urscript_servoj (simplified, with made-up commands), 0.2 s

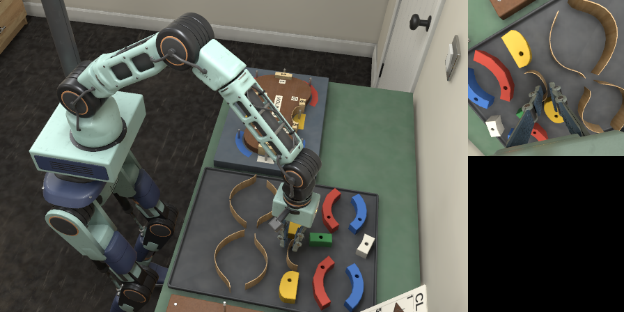R joints 10 47 -9 86 9 48 79, 575 -156 52, 0 0 -100, -98 19 0, 19. Torso joints 407. Base. Camera 578 -859 1150, -14 65 -75, 98 20 0
servoj([0.1671, 0.8228, -0.1629, 1.4973, 0.1568, 0.8331, 1.3793])
rq_move(220)
set_torso([0.407])
set_base([0.000, 0.000, 0.0000])

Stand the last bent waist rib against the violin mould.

servoj([0.1676, 0.8301, -0.1620, 1.4993, 0.1587, 0.8219, 1.3783])
